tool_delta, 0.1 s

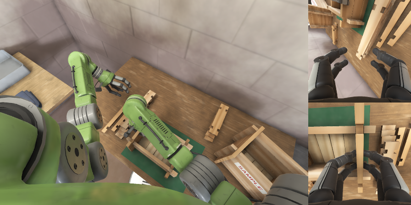R -69 709 240, 0 100 0, -82 0 57, 8, tips 19 -11 146, 18 13 146, -18 13 146, -18 -11 146. L -167 648 446, 69 71 -16, -69 71 16, 61, tips 18 39 146, 18 -38 146, -18 -38 147, -18 38 147. Base. Head 13 60. Camera 831, 0 87 50, 100 0 0

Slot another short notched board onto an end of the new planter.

R500501501500500500492t500517491i500475487m500476487r500523487 L500500500500500500501t500499500i500500500m500499500 B500500500
